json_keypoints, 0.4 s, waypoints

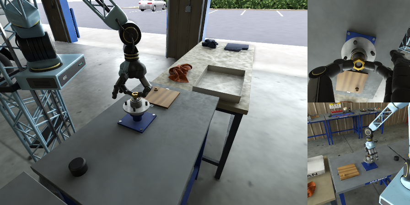R 556 -166 152, 0 0 -100, -95 31 0, 23, tips 0 -25 157, 30 97 176, 0 22 159, -30 95 177. Camera 666 -818 545, -3 83 -55, 100 2 -2
{"arm": {"points": [556.6, -166.3, 272.0, 576.9, -173.0, 152.0, 535.9, -159.7, 152.0], "thumb": [0.0, -24.6, 156.6], "index": [30.3, 97.2, 175.7], "middle": [0.0, 21.8, 159.0], "ring": [-30.3, 94.7, 176.5]}}

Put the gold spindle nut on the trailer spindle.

{"arm": {"points": [556.8, -166.3, 263.5, 570.4, -170.8, 143.5, 543.1, -162.0, 143.5], "thumb": [0.0, -8.3, 148.5], "index": [30.3, 96.5, 176.0], "middle": [0.0, -5.4, 143.0], "ring": [-30.3, 94.6, 176.6]}}
